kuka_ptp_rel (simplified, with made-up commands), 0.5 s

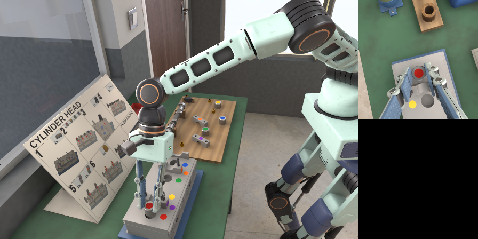R joints -41 55 -39 73 59 59 96, 636 299 119, 12 35 -93, 95 -31 1, 28. Torso joints 396. Base. Camera 532 778 688, 2 -83 -56, -100 1 -6

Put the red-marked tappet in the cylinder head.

PTP_REL {A1 0.18, A2 1.95, A3 0.14, A4 0.61, A5 2.59, A6 -1.14, A7 -2.20}
GRIP(19.4)
SET_torso({t1 0.9})
